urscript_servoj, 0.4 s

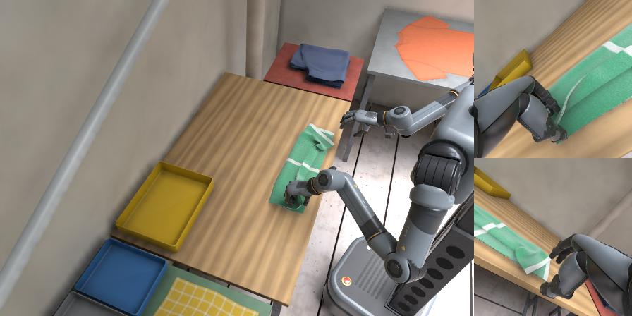R joints 0 71 -56 128 -37 -43 96, 444 -165 95, 40 10 -91, 89 20 41, 54, tips 17 11 124, 27 82 125, 6 82 124, -16 83 121. L joints -17 30 -24 123 -9 -70 51, 439 255 36, 0 1 -100, -96 -29 -1, 31, tips 17 -5 124, 24 -52 125, 6 -54 125, -13 -48 121. Torso joints 710. Base. Camera 77 1040 1234, 42 -51 -75, -77 -64 0
servoj([0.0073, 1.2381, -0.9724, 2.2367, -0.6496, -0.7451, 1.6756]) # right
rq_move(112) # right
set_thumb([0.017, 0.011, 0.124]) # right
set_index([0.027, 0.082, 0.125]) # right
set_middle([0.006, 0.082, 0.124]) # right
set_ring([-0.016, 0.083, 0.121]) # right
servoj([-0.2941, 0.5179, -0.4247, 2.1548, -0.1604, -1.2180, 0.8826]) # left
rq_move(172) # left
set_thumb([0.017, -0.005, 0.124]) # left
set_index([0.024, -0.052, 0.125]) # left
set_middle([0.006, -0.054, 0.125]) # left
set_ring([-0.013, -0.048, 0.121]) # left
set_torso([0.710])
set_base([0.000, 0.000, 0.0000])

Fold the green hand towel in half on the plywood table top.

rq_move(111) # right
set_middle([0.006, 0.081, 0.124]) # right
set_ring([-0.016, 0.082, 0.121]) # right
rq_move(233) # left
set_thumb([0.017, -0.024, 0.124]) # left
set_index([0.023, -0.047, 0.124]) # left
set_middle([0.006, -0.048, 0.125]) # left
set_base([0.000, 0.000, -0.0002])
